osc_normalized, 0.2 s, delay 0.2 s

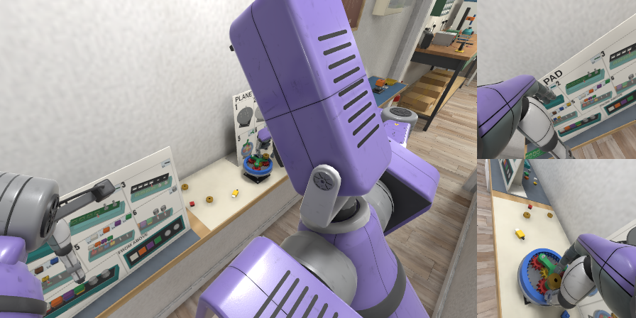R 439 -364 979, -1 -1 -100, 74 67 -1, 18, tips 14 24 124, 15 70 126, 6 43 74, -10 40 66. L 391 308 1173, 0 0 -100, -100 0 0, 96, tips 15 12 123, 21 -106 124, 4 -106 125, -13 -107 122. Base. Camera 33 302 1544, 50 -62 -61, -76 -65 3

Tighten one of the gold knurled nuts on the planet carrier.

[0.003, -0.003, -0.004, 0.006, -0.012, 0.682, 0.63, 0.000, 0.000, 0.000, 0.000, 0.000, 0.000, 0.000, 0.000, 0.000, 0.000, 0.000, 0.000, 0.000, 0.000, 0.000, 0.000, 0.000, 0.000, -1.00, 0.000, 0.000, 0.000, 0.000, 0.000, 0.000, 0.000, 0.000, 0.000, 0.000, 0.000, 0.000, 0.000, 0.000, 0.000]
